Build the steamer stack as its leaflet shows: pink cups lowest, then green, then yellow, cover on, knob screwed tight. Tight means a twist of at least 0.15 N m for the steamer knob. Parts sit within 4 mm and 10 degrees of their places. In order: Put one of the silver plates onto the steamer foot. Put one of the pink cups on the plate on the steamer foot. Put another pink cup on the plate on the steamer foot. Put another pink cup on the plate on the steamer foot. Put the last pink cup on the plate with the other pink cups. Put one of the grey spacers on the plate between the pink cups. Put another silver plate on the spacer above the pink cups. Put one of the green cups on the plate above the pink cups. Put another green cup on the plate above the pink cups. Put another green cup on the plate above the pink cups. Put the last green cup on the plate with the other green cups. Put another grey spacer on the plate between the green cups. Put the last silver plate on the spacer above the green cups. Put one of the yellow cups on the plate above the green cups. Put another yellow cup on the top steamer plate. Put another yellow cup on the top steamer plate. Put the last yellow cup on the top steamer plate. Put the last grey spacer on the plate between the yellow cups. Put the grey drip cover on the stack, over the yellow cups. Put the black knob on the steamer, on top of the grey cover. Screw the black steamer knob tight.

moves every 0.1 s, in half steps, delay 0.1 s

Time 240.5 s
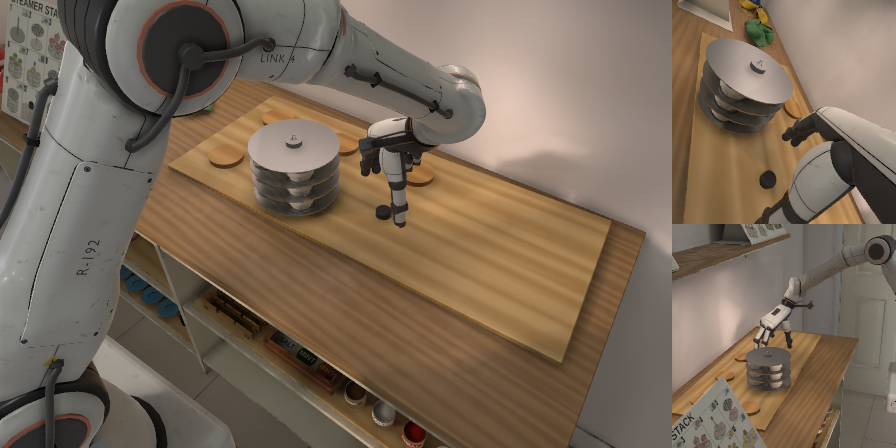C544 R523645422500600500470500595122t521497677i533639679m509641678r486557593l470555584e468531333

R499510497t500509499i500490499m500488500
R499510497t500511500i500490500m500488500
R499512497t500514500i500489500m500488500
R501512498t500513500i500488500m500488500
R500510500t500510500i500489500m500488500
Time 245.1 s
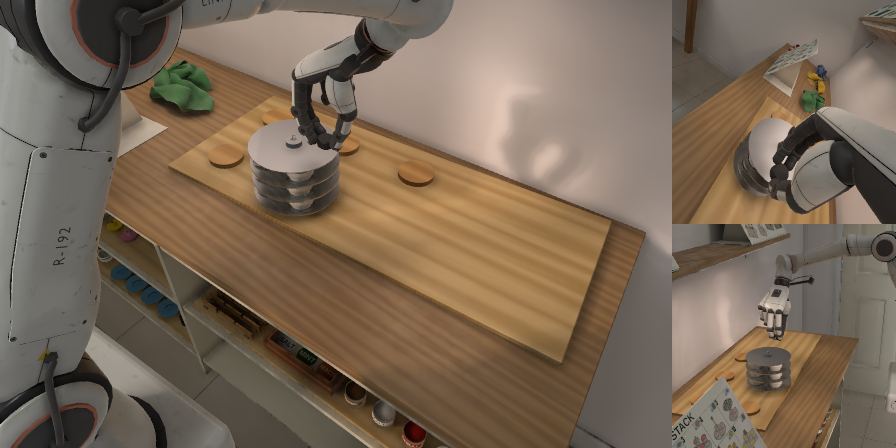C544 R491616428501600500417501555023t522544676i533587678m509588678r486560580l469559572e458528337

R441506556499470502500
R455504545499482502500
R470504530501492503500
R487500513
R497498501
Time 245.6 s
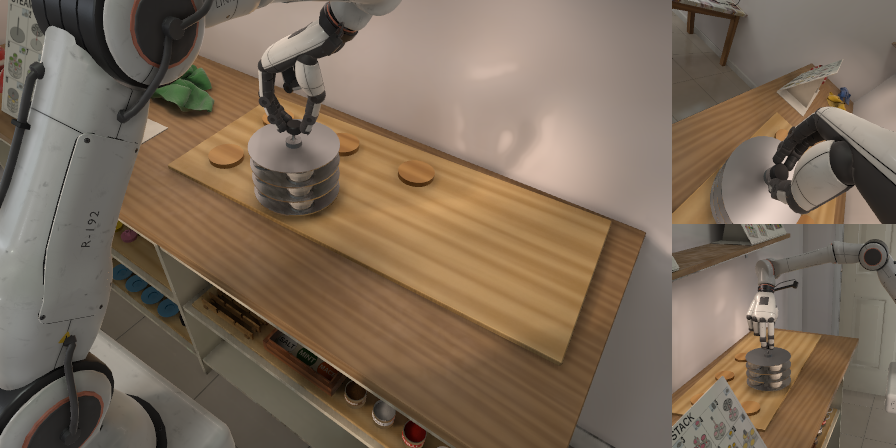C544 R478618440500600499408500538023t522544676i533587678m509588678r486560580l469559572e458534346

Rt500512497i499494498m500494498r499501499
Rt500510497i499495498m500495498
hold
Ri499496499
hold
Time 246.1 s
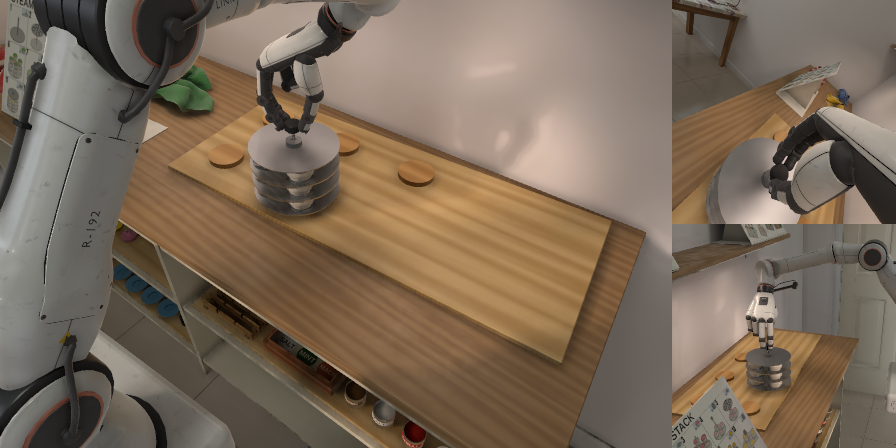C544 R478618440500600500408500539023t521543676i533587677m509588678r485561579l469560572e458533346

R502498496
hold
hold
hold
R499500497
R499504497
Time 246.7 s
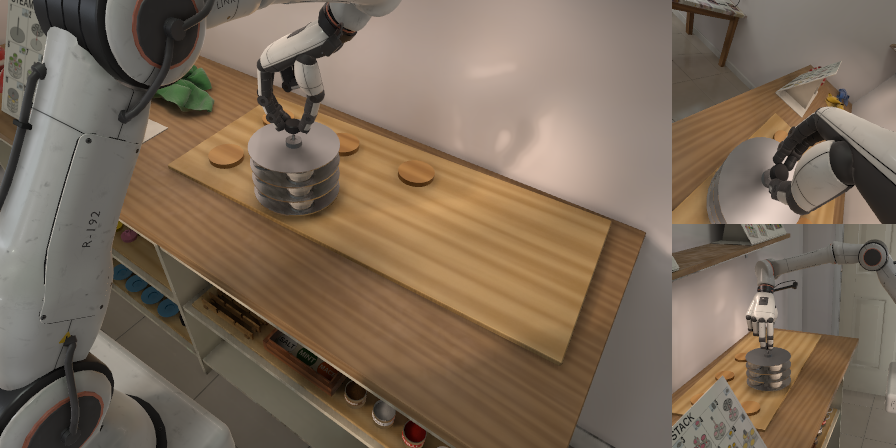C544 R478618440500600500408500539023t521543676i533588678m509589678r485561579l469560572e458533346

R499508497
R499508497
R501506498
R501506498
R501508498
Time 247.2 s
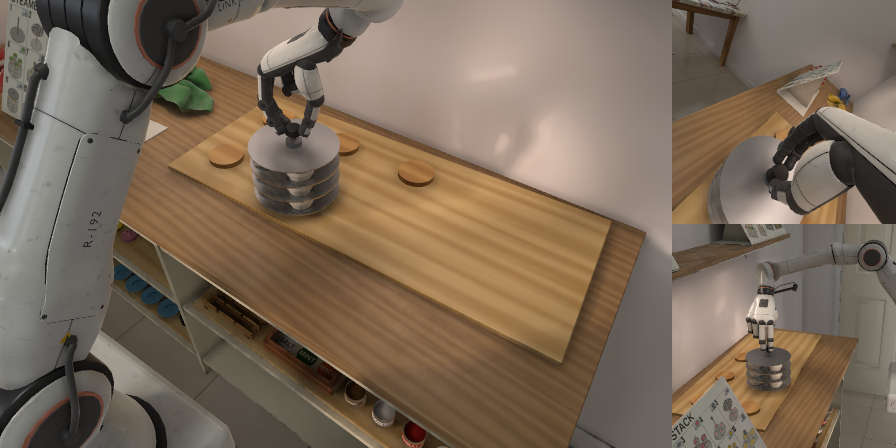C544 R478621440500600500408500539023t521543676i533588678m509589678r485561579l469560572e458534346

R499508497
R499506497
hold
hold
R501498498500502500500
R501498498500510500500
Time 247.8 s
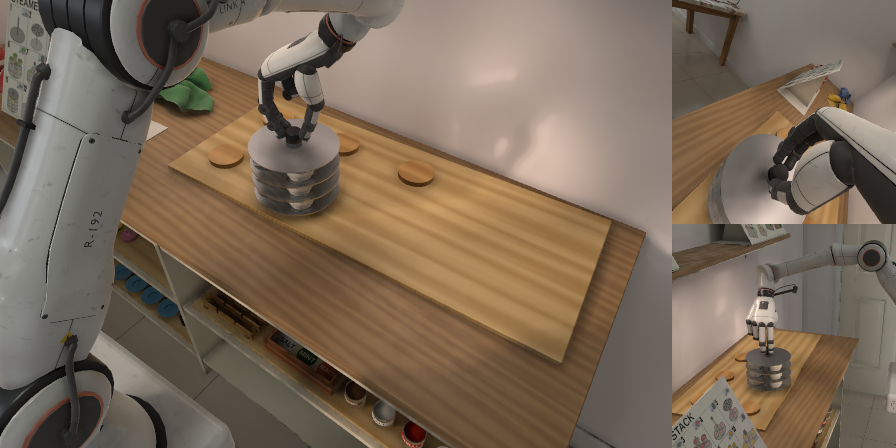C544 R478622440500600500408500539023t521544676i533588678m509589678r485561579l469560572e458534346

R500500500500520500500
R500500500503538499500
R501500498503558499500i499495498
R499498497503574499500t501513497i499494498m500494498
R499498497503582499500t501514497i499493498
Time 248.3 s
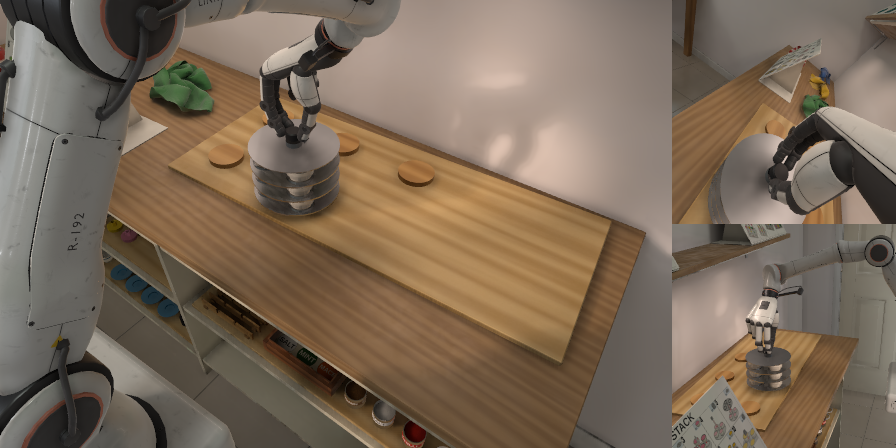C544 R478622440500600499423500564023t521544676i533588678m509589678r485561579l469560572e454528340

R499498497503580499500t501515496m500493498
R499498497503566499500
R499500497504556497500
R499500497502552496500
R499500497501548498500
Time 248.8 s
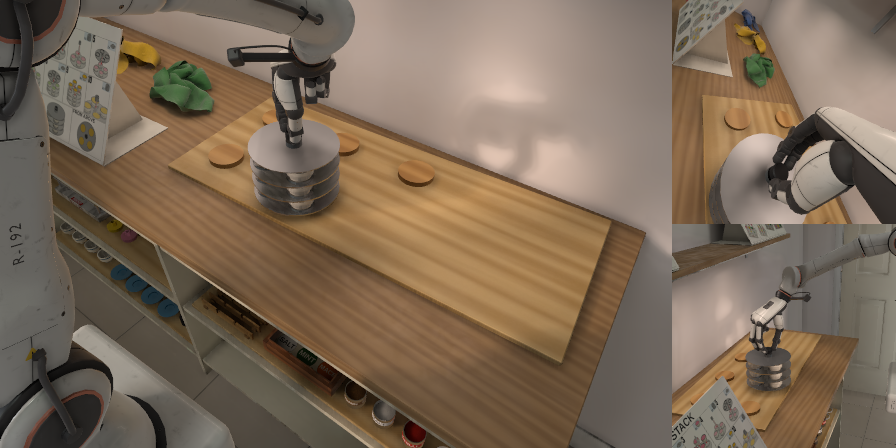C544 R478623440499600500486500599023t521544676i534588678m509589678r485561579l469560572e442519323

R499500497501540498500
R499500497501534498500
R501500498501534498500
R501500498499536497500
R501500498499536497500
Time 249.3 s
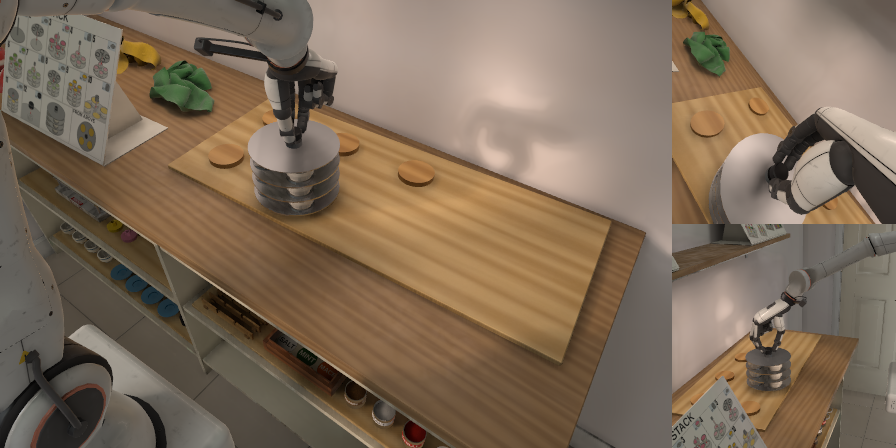C544 R478622440499600500523500597023t522544676i534588678m509589678r485561579l469560572e437517319

R499500497501536498500
R501500498500534500500
R501500498498536499500
R501500498498536499500
R501500498501538498500
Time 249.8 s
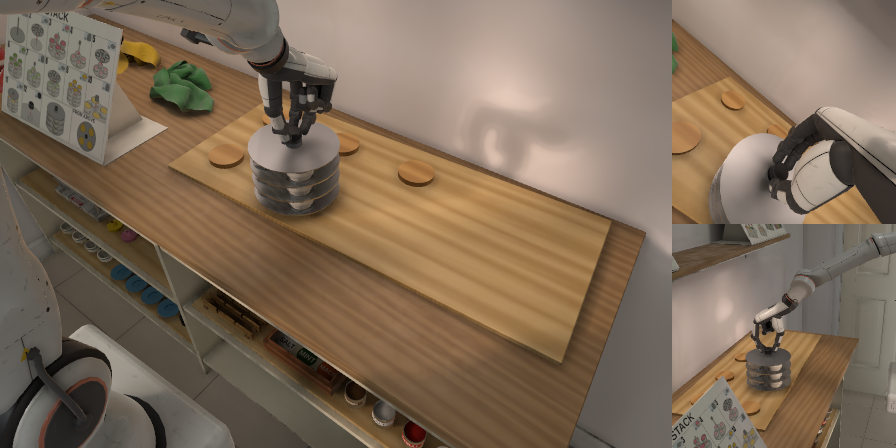C544 R478623440499600500554500584023t521544676i534588678m509589678r485561579l469560572e435517319

R501500498501538498500
R501500498498550499500
R501500498498564499500
R501500498500572500500
R501500498500582500500
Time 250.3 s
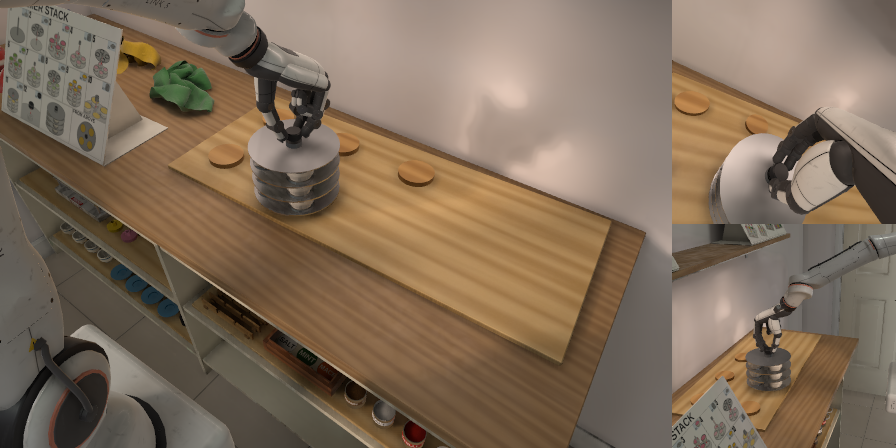C544 R478623440500600501584500555023t521544676i534588678m509589678r485561579l469560572e434518324

R501500498497590501500
R499500497497592501500
R499500497497592501500
R499500497497594501500
R499500497496590503500
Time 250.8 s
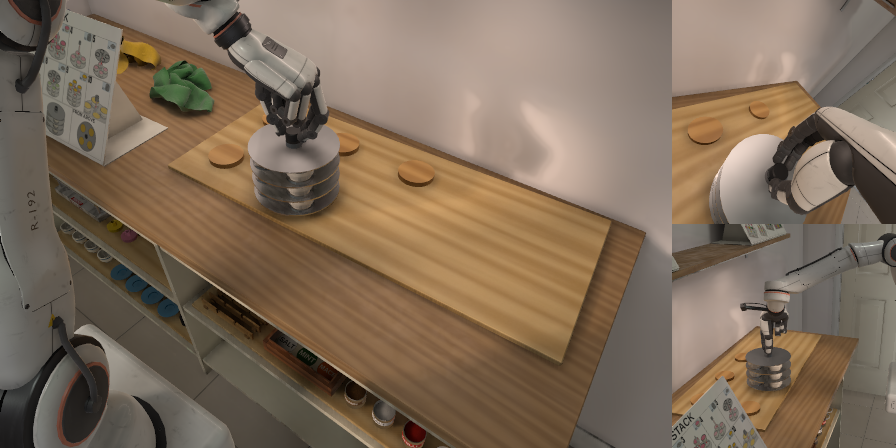C544 R478622441501600502594500466023t521544676i534587678m509588678r485561579l469560572e434530349

R497502496498588504500
R497502496498580504500
R497502496498566504500
R496502498500540504500
R496502498500514504500
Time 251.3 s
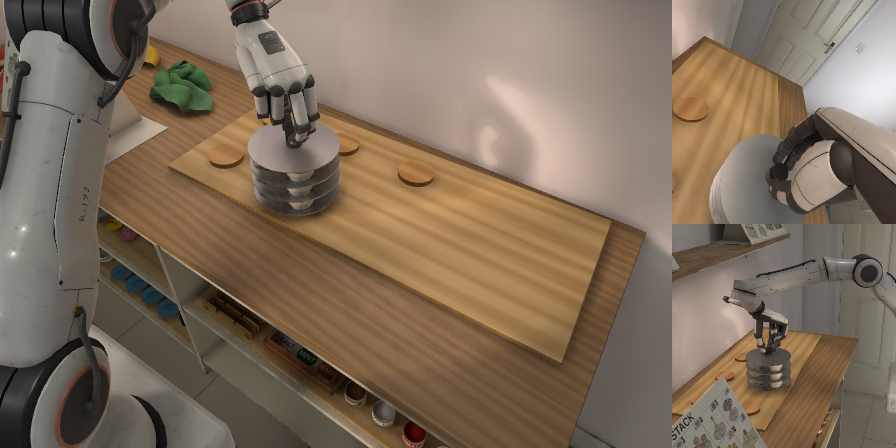C544 R479622441502600501548500412023t521544676i534588678m509589678r485561579l469560572e440545366

hold
hold
R497500496499494502500t501507498i499496498m500496498
R500498496499488502500t500501500i500499500m500499500
R500498496499480502500t500499500i500501500m500501500
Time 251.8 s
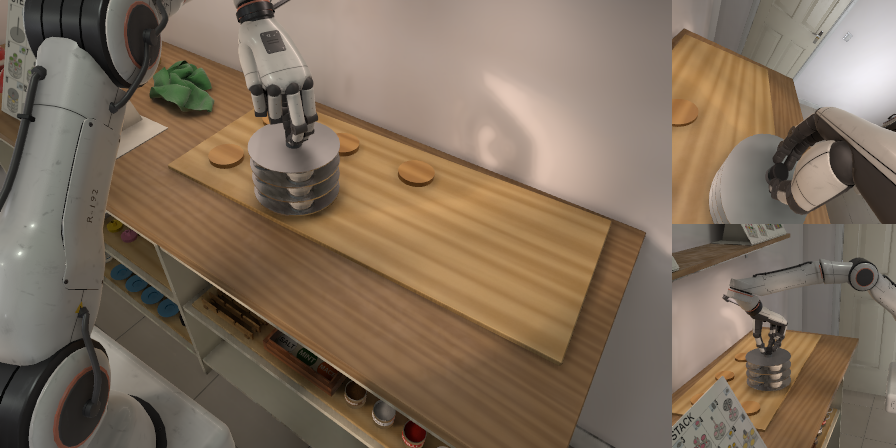C544 R479623441501600500549500413023t522544676i534588678m509589678r485561579l469560572e440545365

R500498496499472502500t499499500i500502500m500502500
R497498496500458500500t499499500i500502500m500503500
R499498497500442500500t499498500i500503500m500503500
R500496496500426500500t500496500i500505500m500505500r500499502l500499502
R500496496503416499500r500497509l501497507
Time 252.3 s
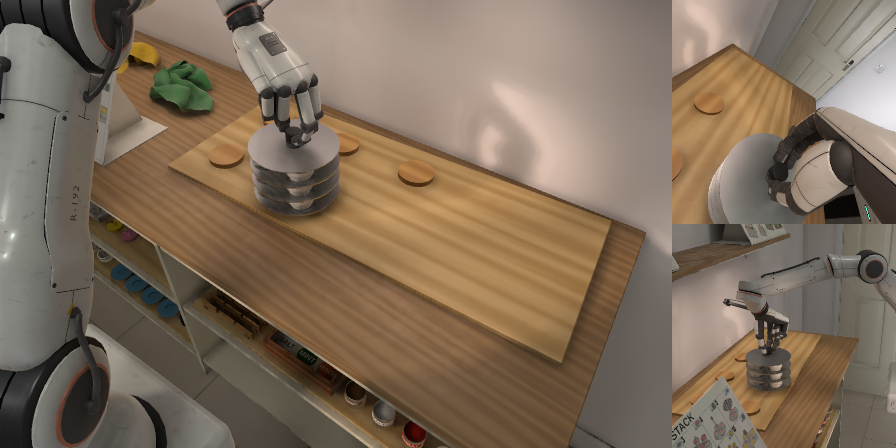C544 R478623440500600499579500439030t521540677i534591678m509592678r485561579l469560572e435534354

R499496497503410499500t500498500m500502500r500499507l501498505
R500494496503406499500r500499504l501498508
R500494496503404499500r500500503l501499506
R500496496503404499500l501499505
R500496496503412499500r500500503
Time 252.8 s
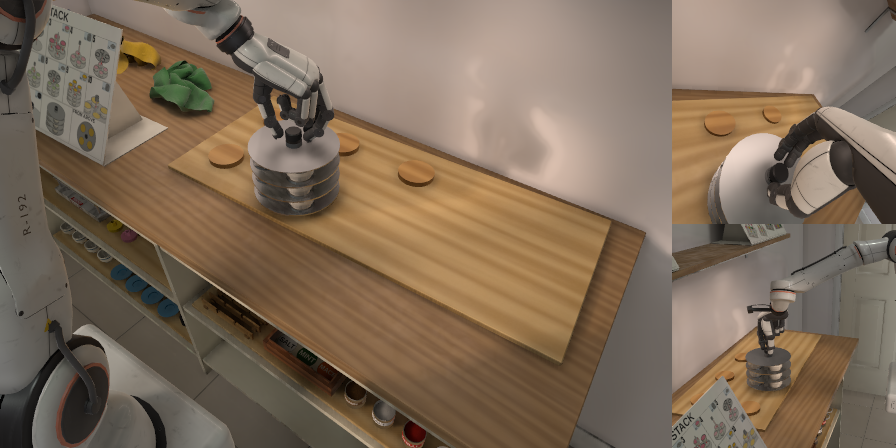C544 R478623440500600499597501523036t521538677i534595678m509595678r486558589l469556583e434520330

R500496496503428499500r500500503
R500496496502440501500r500500503l500500501
R502496496502444501500r500499502
R504496497504448502500r500499502
R504496497504458502500
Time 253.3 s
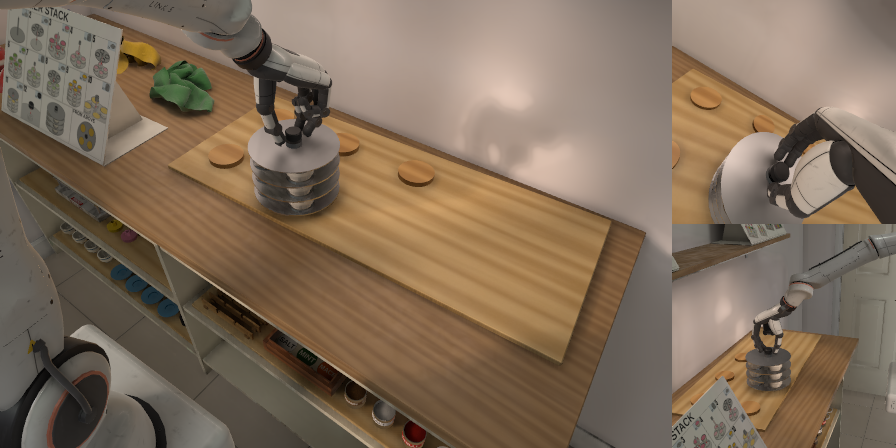C544 R478623440500600498564501577036t521538677i534595678m509595678r486558593l469556585e435517320

R502496496502464501500l501500500
R502496496502466501500
R504496497502466501500
R504498497501466503500
R501498498501464503500
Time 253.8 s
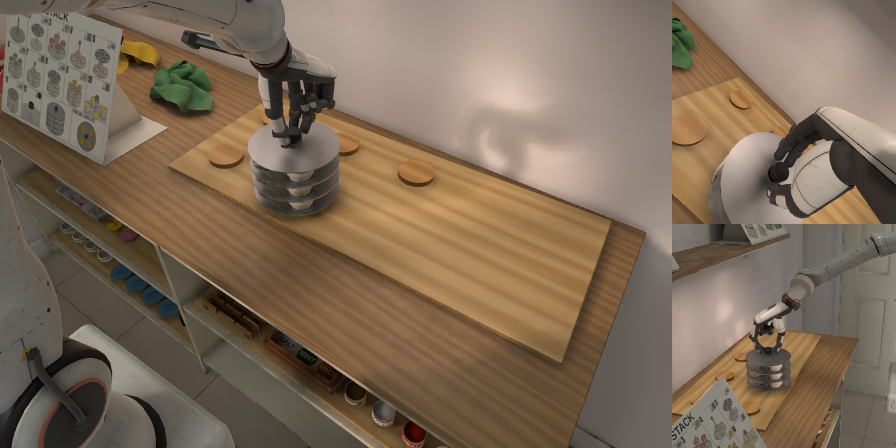C544 R478623440501600499533501594036t521538677i534595678m509595678r486557594l470556585e437517319

R501496498502462501500
R503496499502462501500
R503498499501464503500
R503498499501462503500
R501498498501458503500
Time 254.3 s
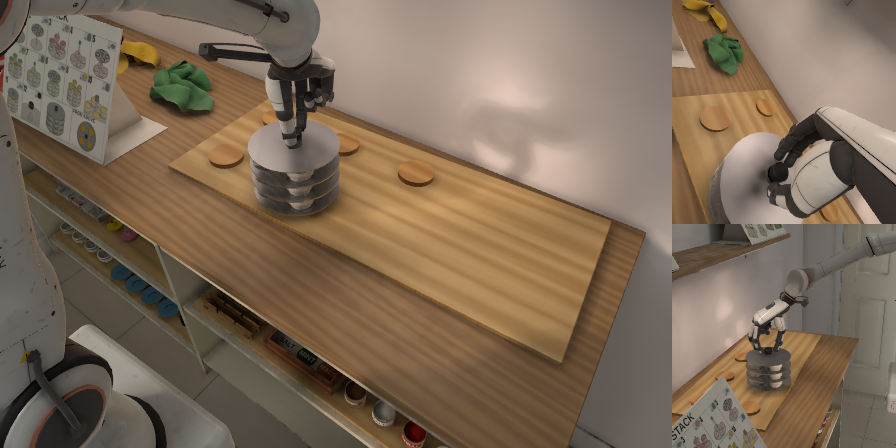C544 R478623440501600499502501600036t521538677i534595678m509595678r486557594l470556585e440518321

R501496498501450503500
R501496498501442503500
R503498499501436503500
R503498499499426502500
R501498498497412501500
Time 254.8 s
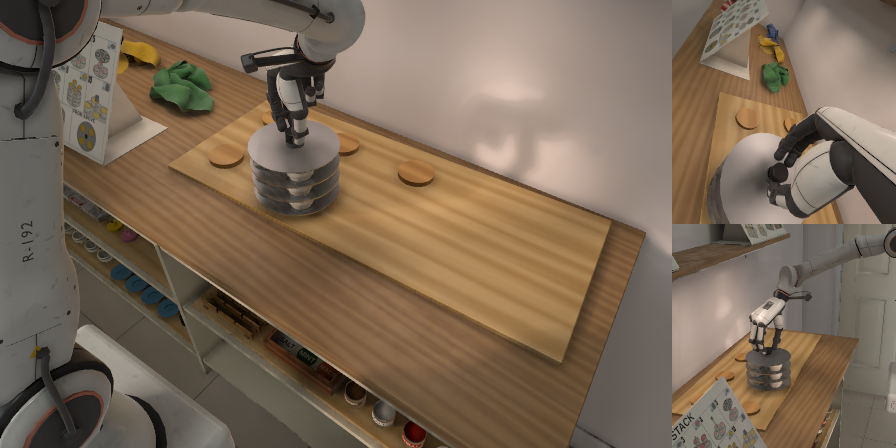C544 R478623440501600501453500588036t521538677i534595678m509595678r486557594l470556585e447522330

R503498499496416503500
R503500499496430503500
R501498498498456504500
R499498497498482504500
hold
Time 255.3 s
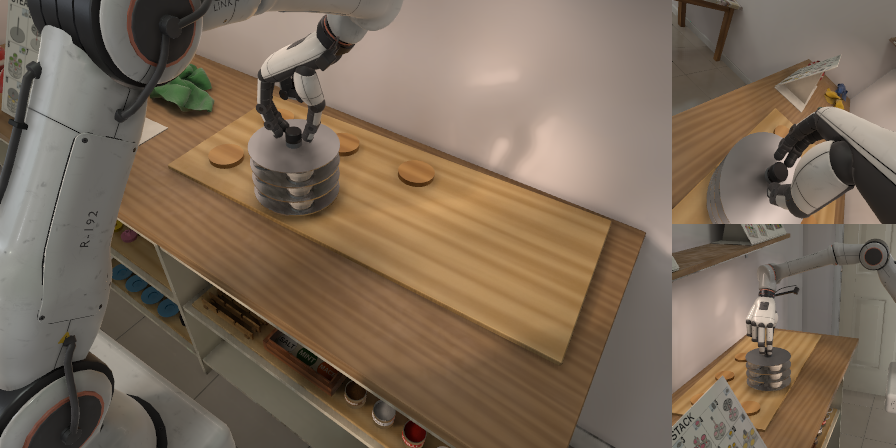C544 R479623440501600501408500539036t521538677i534595678m509595678r486557594l470556585e458534346

hold
Rt500501500m500498500
R501498498498502499500t500505500i500496500m500494500
R499498497498506499500
R499498497500510500500t500505500i500496500m500494500
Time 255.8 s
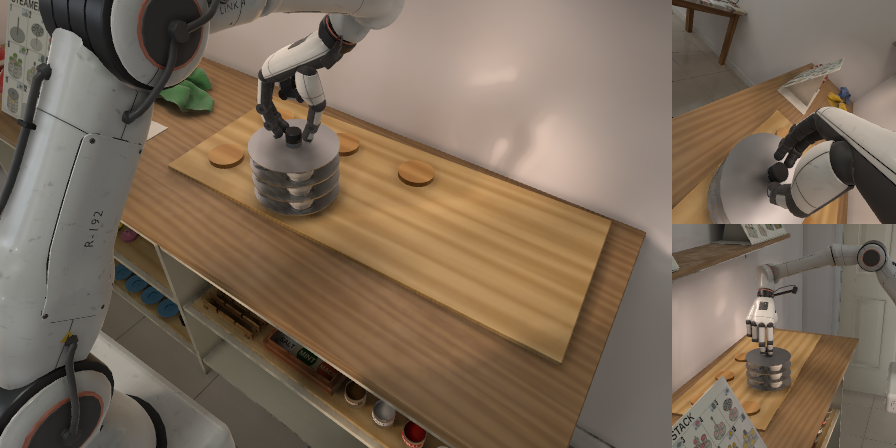C544 R479623440500600500408501539030t521540677i534593678m509591678r486557594l470556585e458534346

R499496497502514501500t500504500i500496500m500494499
R499496497502516501500t500499500i500496500m500499499
R499498497500520500500i500496500
R501498498500534500500t501502499i499500500m500498499
R502498496500550500500t501509498i499498499m500495499r500500499l500500498
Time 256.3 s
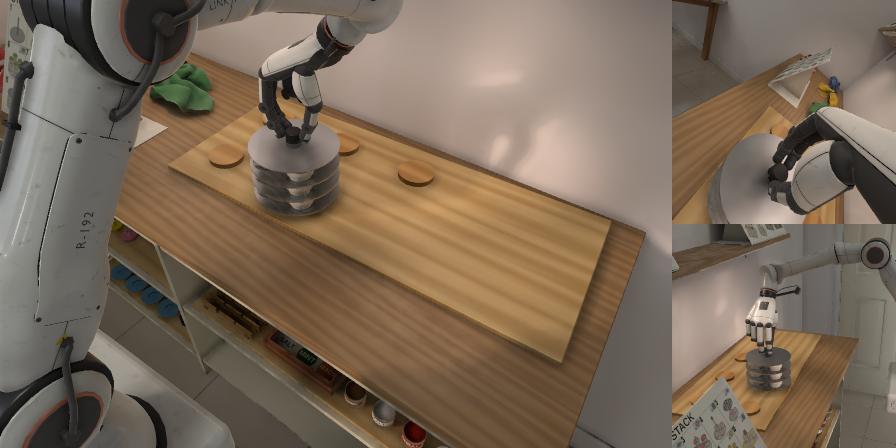C544 R478623440500600499416500554026t521541677i534588678m509589678r486557594l470556585e456530342

R500496496503564499500t501514497i499495498m499492498r500500496l501500496
R499496497503576499500t501516496i499492498m499491497r500500496
R497496496503578499500r500500496l501501496
R497496496504568497500r500500496l501501496
R499496497504558497500i499494498r500501496
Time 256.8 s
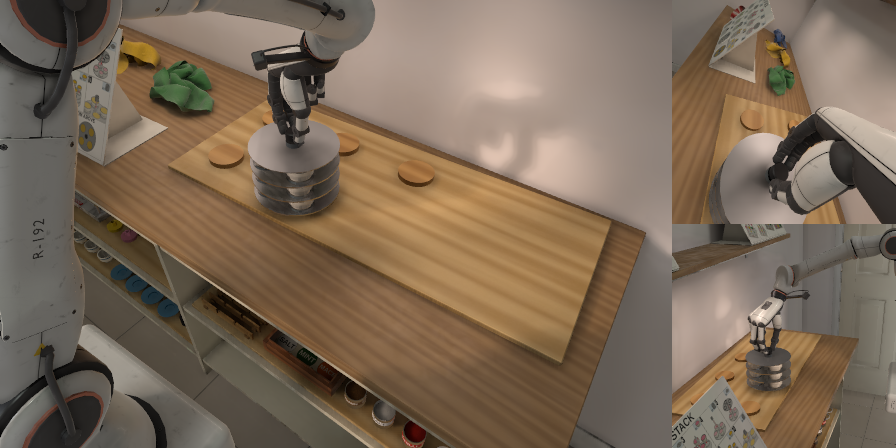C544 R478623440499600499466501594023t520544676i534587678m508588678r486557589l470556580e445521327

R499498497502554496500r500501496l500501497
R499498497501550498500r500501496l500501497
R499496497501542498500
R497496496500538496500r500501496l500501497
R499498497500536496500
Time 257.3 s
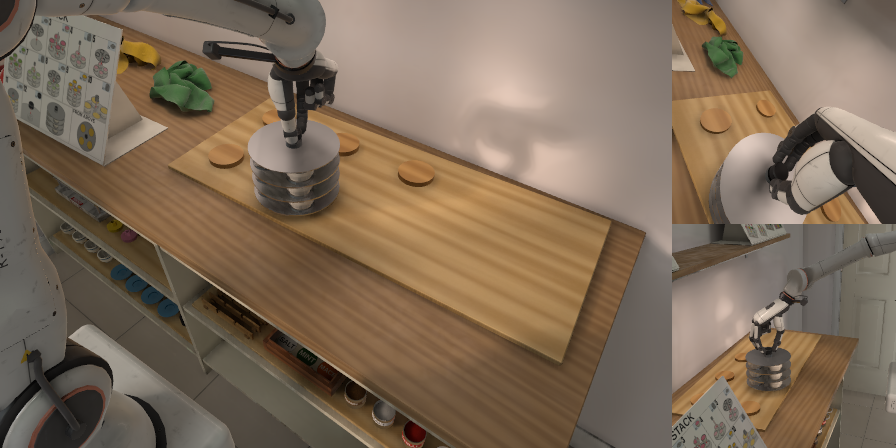C544 R478623440499600499513501599022t520544676i534588678m508588678r486558583l470558575e439518320

R499496497501534498500
R499496497501534498500i499493498r499502499l500501499
R499498497499536497500
R499496497499536497500
R499496497500536500500
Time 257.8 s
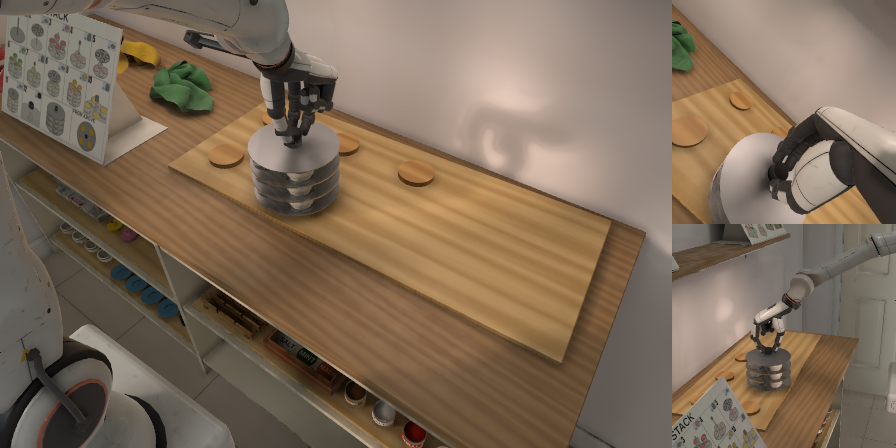C544 R478623440499600500543500591022t520544676i534588678m508588678r486560580l469559573e436517319

R499496497500536500500
R499496497499538497500
R501496498499540497500
R500496500498552499500
R500496500498570499500
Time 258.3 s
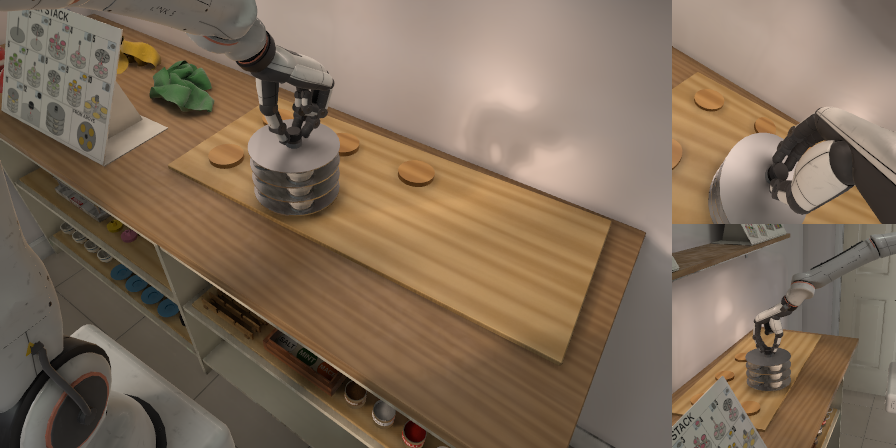C544 R478623440499600500575501566022t520544676i534588678m508588678r486560580l469560572e434518322

R500496500499582497500
R501496498499588497500
R501496498498592499500
R500496500497594501500
R500496500497596501500
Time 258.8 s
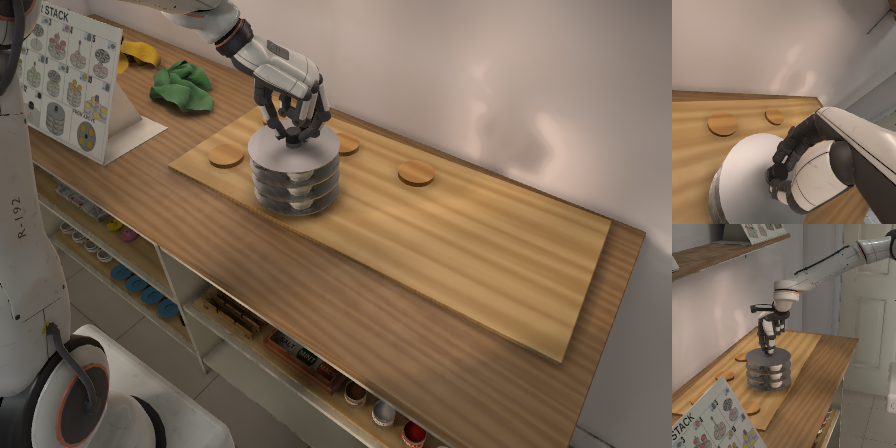C544 R478623440500600501600500500022t520544676i534587678m508587678r486560580l469560572e433523337

R501496498497592501500
R501496498496590503500
R501496498498584504500
R501498498499574502500
R501498498499548502500
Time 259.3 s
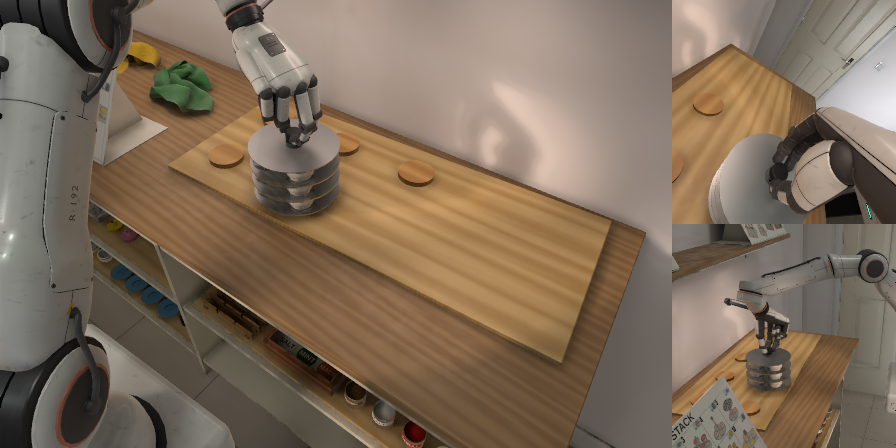C544 R478623440501600500564500423022t520544676i534587678m508587678r486560580l469560572e438540361

hold
Rt503514497m500491496r500501499
R499496497499500502500
hold
hold
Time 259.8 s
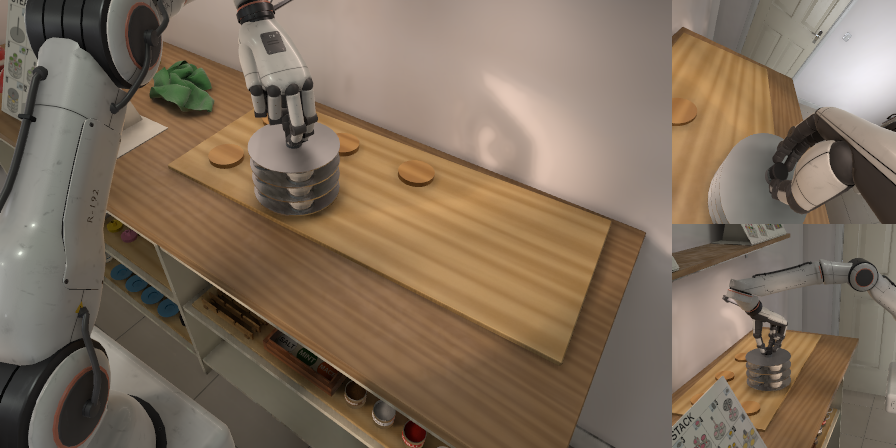C544 R478623440500600500546499411022t521544677i534588678m509587678r486561580l469560572e440546366

Rt502513496
R502496496502494501500t501506498i499497499m500496498
R502496496500488500500t500499500i500501500m500501500
R502496496500480500500
R501496498500472500500t500499500i500502500m500502500
